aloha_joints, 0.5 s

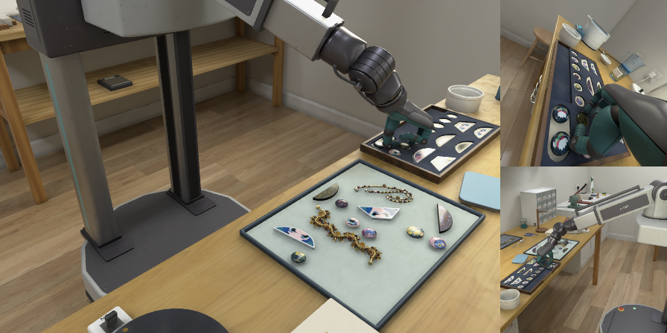R joints -16 66 106 40 -43 -69, 608 262 763, 2 3 -100, 49 87 4, 8, tips 18 28 104, 18 67 105, 7 34 82, -8 29 73, -17 31 65. Torso joints 697. Base. Camera 989 -553 1234, -63 57 -53, 67 74 0
[-0.285, 1.152, 0.106, 0.704, -0.756, -1.205, 0.08, 0.018, 0.028, 0.104, 0.018, 0.067, 0.105, 0.007, 0.034, 0.082, -0.008, 0.029, 0.073, -0.017, 0.031, 0.065, 0.697, 0.000, 0.000, 0.000]

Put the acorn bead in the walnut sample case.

[-0.290, 1.153, 0.108, 0.702, -0.754, -1.198, 0.08, 0.017, 0.028, 0.104, 0.018, 0.067, 0.105, 0.007, 0.035, 0.082, -0.009, 0.030, 0.073, -0.017, 0.031, 0.066, 0.697, 0.000, 0.000, 0.000]
